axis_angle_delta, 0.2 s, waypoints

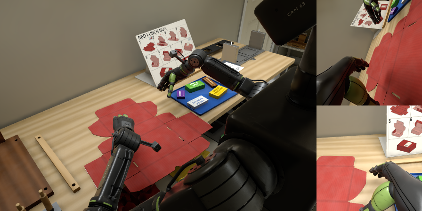R 616 -205 904, 6 57 -82, 91 -37 -19, 96, tips 15 -12 123, 21 106 124, 4 106 125, -13 107 122, -28 104 102. L 537 97 871, 54 4 -84, -60 71 -35, 96, tips 15 12 123, 21 -105 124, 4 -106 125, -13 -107 122, -28 -104 102. Base. Camera -58 435 1482, 61 -54 -58, -68 -73 -3

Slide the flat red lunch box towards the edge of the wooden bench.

right position: -0.9 0.1 -0.6; rotation: -0.64 -0.55 0.55 17.1; thumb: 0.0 0.0 0.0; index: 0.0 0.0 0.0; middle: 0.0 0.0 0.0; ring: 0.0 0.0 -0.1; little: 0.0 0.0 0.0
left position: 3.4 2.9 0.5; rotation: -0.58 0.36 0.73 12.9; thumb: 0.0 0.0 0.0; index: 0.0 0.0 0.0; ring: 0.0 0.0 0.0
base: 0.0 0.0 -0.1
